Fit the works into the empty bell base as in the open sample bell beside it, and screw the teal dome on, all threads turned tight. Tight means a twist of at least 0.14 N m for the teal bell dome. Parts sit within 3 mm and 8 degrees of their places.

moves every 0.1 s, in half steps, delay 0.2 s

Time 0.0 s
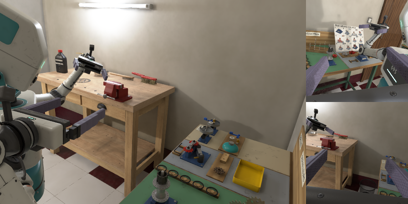C521 R457557380528507596596505472128e469621312 L434559485535507407414463465128e365613535

hold
R500496500 L500496500
R500488500e500488500 L500488500e500488500
R500478500e501478503 L500476500e498476499
R500466500e501466503 L500466500e498466499
R500458500e499456497 L500458500e500458500
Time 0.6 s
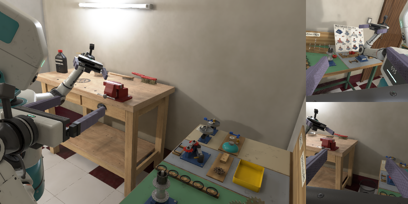C521 R457555380528507596596505472128e469620311 L434557485535507407414463465128e365612535

R500448500e497448490 L500448500e504452501
R500452500e499452493 L500452500e504456501
R500458500e501460498 L500460500e502462501
R500464500e499464502 L500464500e500464500
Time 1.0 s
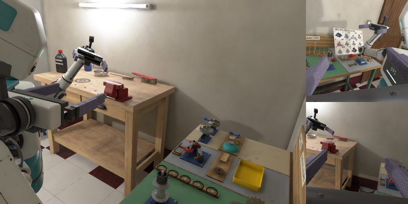C521 R457545380528507596596505472128e468610310 L434547485535507407414463465128e365603535

R500462500e499462502 L500462500e500462500
R500460500e500460500 L500460500e500460500
R500460500e500462500 L500462500e500462500
R500464500e501464503 L500464500e498462499
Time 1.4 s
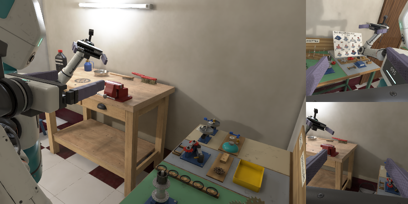C521 R457537380528507596596505472128e468602310 L434539485535507407414463465128e366594535

R500462500e501462503 L500462500e500462500
R500460500e500460500 L500460500e500460500
R500460500e498460499 L500460500e500460500
R500462500e499462502 L500462500e498460499
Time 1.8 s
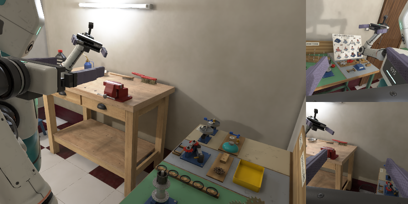C521 R457528380528507596596505472128e468593310 L434530485535507407414463465128e366586535

R500460500e501460503 L500460500e498460499
R500458500e502458501 L500458500e500458500
R500460500e500460500 L500460500e500460500
R500462500e499464502 L500464500e498462499
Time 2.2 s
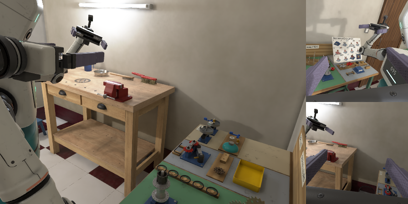C521 R457519380528507596596505472128e468584310 L434521485535507407414463465128e365577535

R500468500e503468510 L500468500e494464500
R500480500e503478510 L500478500e494474500
R500490500e500490504 L500490500
hold
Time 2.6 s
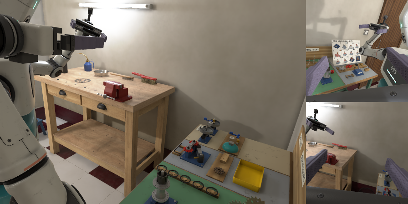C521 R457512380528507596596505472128e468576311 L434514485535507407414463465128e365568535

hold
R500500500
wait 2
L504504501502498501500
L511518504504494506500
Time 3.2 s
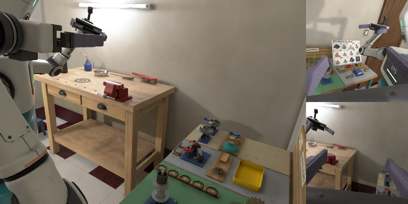C521 R457511380528507596596505472128e469575312 L434513485535507407414463465128e364566535

L520540510510488513500e494506500
L531564519516480519500e490512498
L540586529520474525500e483510500
L542604541524468531500e474508500
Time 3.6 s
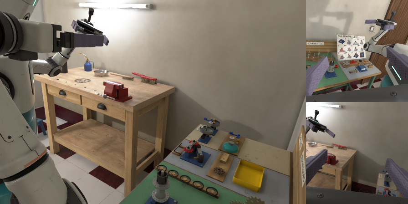C521 R457511380528507596596505472128e469575312 L437520487541514410419459457128e363567535

L540620555529460535500e470508501
L534628572533454537500e468508500
L525630588534450538500e466506499
L513626600534448538500e466504499
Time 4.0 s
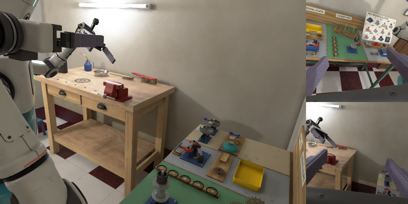C521 R457511380528507596596505472128e469575312 L446544497556542428445454430128e358569535

L499618610535446536500e466502499
L487602613535448531500e468502498
L478584614535450525500e467500497
L470566606534454522500e473500498
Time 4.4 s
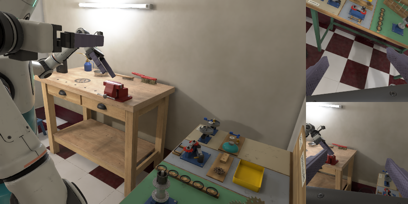C521 R457511380528507596596505472128e468575311 L448570519561572467490466407128e351570535

L466548594531458519500e477498499
L470532580527464513500e481496499
L473522562522472509500e484498498
L478512543515482506500e487498499
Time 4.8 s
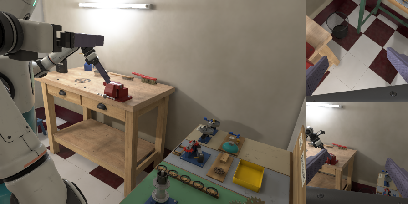C521 R457511380528507596596505472128e469575312 L442583541554584505525490404128e345570535

L488506523507490503500
L496502509504496501500
hold
hold
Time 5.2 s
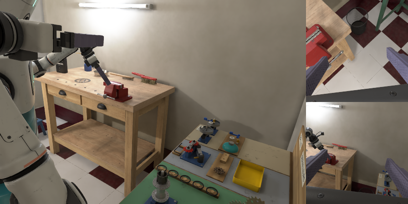C521 R457511380528507596596505472128e469575311 L438586549549585519537500407128e342570534

L501500498
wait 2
B502500502
B509500508
B520500517
B531501525
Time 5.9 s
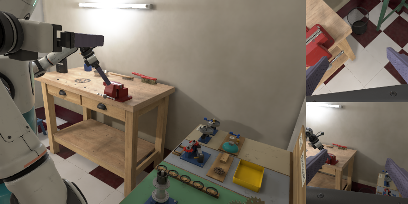C521 R457511380528507596596505472128e469575312 L438586549549585520537500407128e342570534

L503504503 B540501533
L499502504 B547502540
R501500503 B554502546
B560503551
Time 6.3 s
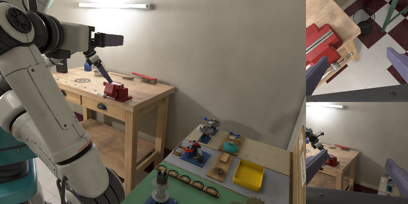C521 R469511393521507598598505479128e486575325 L438586560548585523544500410128e343570538

B564503555
B567504557
B567504557
R499500502 B566503556
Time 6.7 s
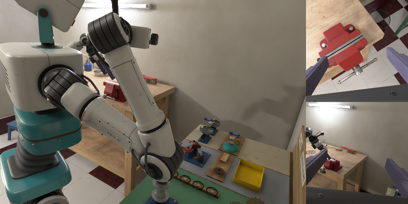C521 R491511422506507600600505494128e518575357 L434586582544585530557500418128e344570546

B564503554
B560503551
B554503546
B547502541
